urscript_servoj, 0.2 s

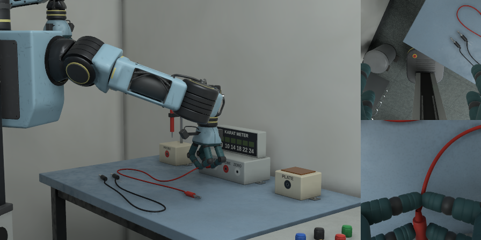R joints 32 66 -37 94 72 -91 -36, 445 -405 41, -5 3 -100, 59 80 0, 0, tips 19 -5 110, 19 8 110, -19 12 108, -19 -13 108. L joints 122 27 -92 98 -60 98 -17, 403 58 349, 0 0 -100, 1 -100 0, 112, tips 19 66 131, 19 -66 131, -19 -66 131, -19 66 131. Torso joints 747. Base. Camera -1164 -966 435, 92 36 -14, 37 -93 0
servoj([0.5597, 1.1539, -0.6528, 1.6399, 1.2612, -1.5804, -0.6221]) # right
rq_move(255) # right
set_thumb([0.019, -0.005, 0.110]) # right
set_index([0.019, 0.008, 0.110]) # right
set_middle([-0.019, 0.012, 0.108]) # right
set_ring([-0.019, -0.013, 0.108]) # right
servoj([2.1346, 0.4784, -1.6054, 1.7123, -1.0408, 1.7184, -0.2962]) # left
rq_move(0) # left
set_thumb([0.019, 0.066, 0.131]) # left
set_index([0.019, -0.066, 0.131]) # left
set_middle([-0.019, -0.066, 0.131]) # left
set_ring([-0.019, 0.066, 0.131]) # left
set_torso([0.747])
set_base([0.000, 0.000, 0.0000])

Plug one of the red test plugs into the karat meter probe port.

servoj([0.5695, 1.1142, -0.6682, 1.5755, 1.2344, -1.5583, -0.6628]) # right
set_thumb([0.019, 0.001, 0.105]) # right
set_index([0.019, -0.002, 0.103]) # right
set_middle([-0.019, 0.006, 0.104]) # right
set_ring([-0.019, -0.006, 0.104]) # right
set_base([0.000, 0.000, -0.0001])
